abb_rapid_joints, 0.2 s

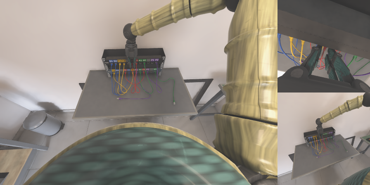R joints 121 17 50 95 -59 -61 60, 759 17 186, 0 1 -100, 0 -100 -1, 20. Torso joints 736. Base. Head -3 54. Camera 124 -4 675, 59 -3 -81, -5 -100 0
MoveAbsJ [121.5,16.6,50.4,95.4,-58.6,-61.1,60.1], vmax, fine, tool0;
g_MoveTo 19.5;
Set_torso [736.4];
Set_base [0.0,0.0,0.0];
Set_head [-2.8,53.9];

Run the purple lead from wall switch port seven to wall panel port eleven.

MoveAbsJ [123.9,17.3,51.2,98.6,-58.1,-61.8,60.0], vmax, fine, tool0;
g_MoveTo 26.5;
Set_base [0.1,0.0,0.0];
